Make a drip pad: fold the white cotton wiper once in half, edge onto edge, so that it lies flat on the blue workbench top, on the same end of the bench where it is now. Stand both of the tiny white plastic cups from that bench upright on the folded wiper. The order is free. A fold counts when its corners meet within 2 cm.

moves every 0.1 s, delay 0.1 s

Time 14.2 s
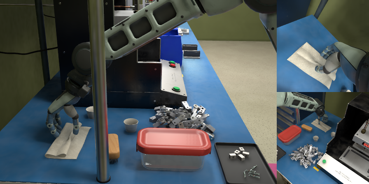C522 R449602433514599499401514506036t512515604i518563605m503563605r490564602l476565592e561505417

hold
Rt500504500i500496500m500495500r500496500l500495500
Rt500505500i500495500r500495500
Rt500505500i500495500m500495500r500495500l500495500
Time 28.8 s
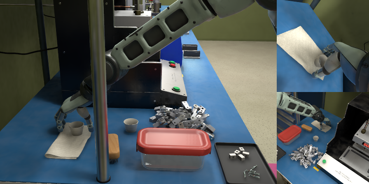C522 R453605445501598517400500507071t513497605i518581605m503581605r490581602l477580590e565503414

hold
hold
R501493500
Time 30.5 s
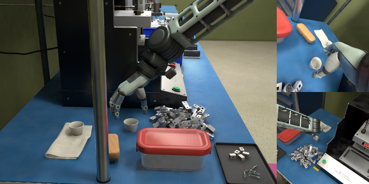C522 R492597451500600500405500468071t513497605i518581605m503581605r490581602l477582589e598490436

hold
R501499500
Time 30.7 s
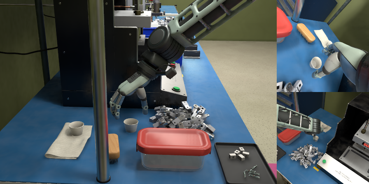C522 R492597451500600500405500469071t513497605i518581605m503581605r490581602l477582589e598490436

R502504500t500507500i500491500m500492500r500491500l500493503
R502512499t500511500i500487500m500488500r500488500l500489503
R501518498t500510500i500487500m500488500r500488500l500489502
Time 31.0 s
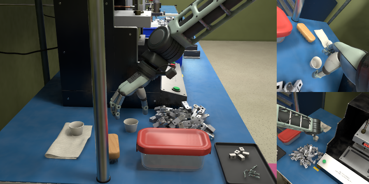C522 R492598451500600500405500469062t513501605i518575605m503577605r490576602l477578591e597491436

R501519499t500510500i500488500m500488500r500488500l500488500
R501514499t500510500i500488500m500488500r500488500l500489500
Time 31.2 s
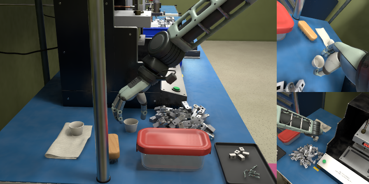C522 R492603451500600500405500469047t513508605i518567605m503569605r490569602l477570592e594491437

Rt500509500i500495500m500489500r500490500l500491500
R501500500t500510500i500495500m500495500r500495500
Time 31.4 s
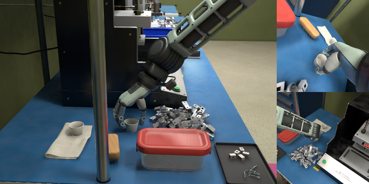C522 R492605451500600500405500469034t513514605i518560605m503561605r490561602l477562592e593492438

Rt500501500i500498500m500501500r500495500l500495500
Rt500501499i500496499m501501499r500497500
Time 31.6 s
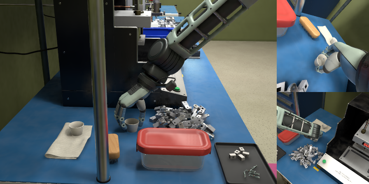C522 R492605451500600500405500469031t513516605i518560606m503559606r490557602l477559592e593492438

Rt500505499i499494499m501497499r500497500l500497500
Rm500496500r500495500l500495500
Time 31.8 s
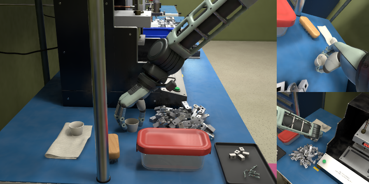C522 R492605451500600500405500469032t512515605i518559605m503560605r490555602l477556592e593492438

Rt501507499
hold
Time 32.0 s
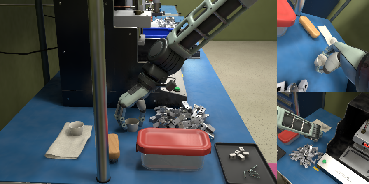C522 R492605451500600500405500469030t512515605i517558605m503558605r490552602l477554592e593492438

Ri500495499
hold
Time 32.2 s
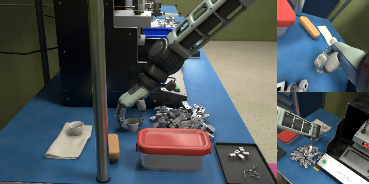C522 R492605451500600500405500469030t513515605i517558606m503558606r490550602l477552592e593492438

hold
R501489499
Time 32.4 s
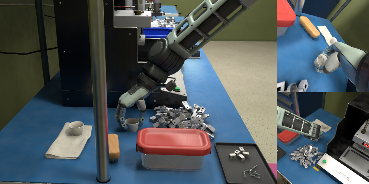C522 R492605451500600500405500469030t513515605i517558606m503558606r490550602l477552592e593492438

R499479498
R492472493
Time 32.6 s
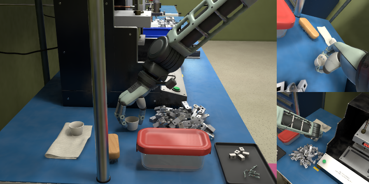C522 R492601451500600500405500469028t513517605i517557605m503557606r490550602l477552592e595491437

R483471487i500495499m500498499
R472478481
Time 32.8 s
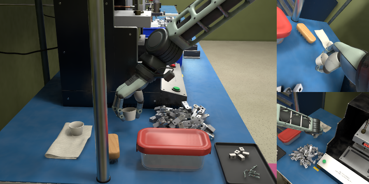C522 R488595448500600500405500469027t513517604i517557605m503556605r490550602l477552592e596491435

R464488476
R460494473
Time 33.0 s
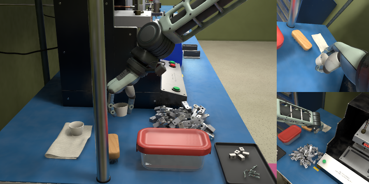C522 R480592443500600500405500469026t513517604i518556605m503556605r490550602l477552592e592492435

R459497472e469509491
R460500472e468511489
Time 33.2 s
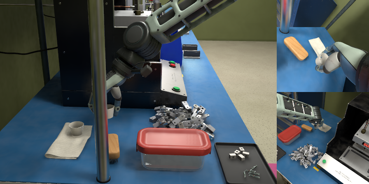C522 R471592438500600500405500469026t513517604i518556605m503556605r490550602l477552592e585494433

R461502472e467512489
R462506474
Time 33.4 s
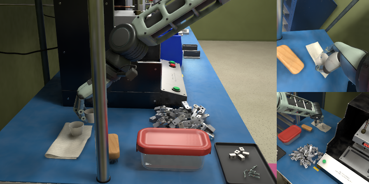C522 R462592432500600500405500469026t513517604i518556605m503556605r490550602l477552592e578496431

R466511476
R478519484
